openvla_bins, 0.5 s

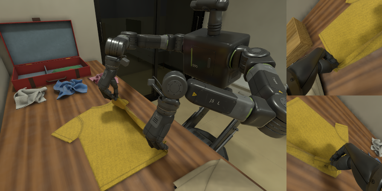R -132 8 729, 29 71 64, -78 56 -27, 0, tips 14 41 125, 22 51 126, 5 52 125, -12 47 122, -27 49 109. L 58 159 550, 31 70 64, 78 -57 25, 0, tips 15 -47 124, 23 -51 126, 5 -53 127, -12 -47 122, -27 -49 109. Base. Camera 471, 0 -86 -51

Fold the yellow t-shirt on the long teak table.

96 161 123 140 137 114 1 128 128 128 128 128 128 128 128 128 128 128 128 128 128 128 114 141 125 145 141 106 0 128 128 128 128 128 128 128 128 128 128 128 128 128 128 128 128 128 128
